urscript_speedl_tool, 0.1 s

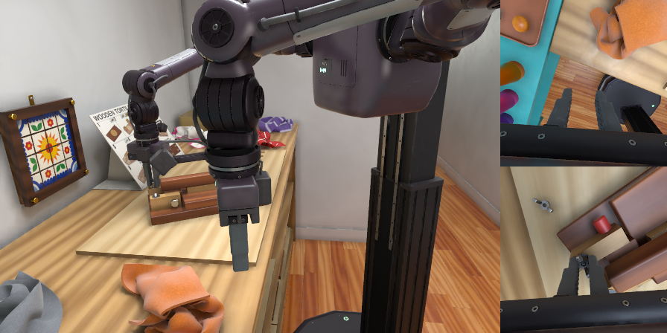R -301 365 968, 0 100 0, 98 0 -19, 12. L -26 269 421, 0 100 0, -12 0 99, 31. Base. Camera 1279, -1 32 95, 100 4 0

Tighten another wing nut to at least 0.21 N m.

speedl(in_tool([0.001, 0.001, 0.003, -0.01, 0.00, 2.09]), a=5) # right
rq_move(255) # right
speedl(in_tool([0.000, 0.000, 0.000, 0.00, 0.00, 0.00]), a=5) # left
rq_move(184) # left
set_base([0.000, 0.000, 0.00])
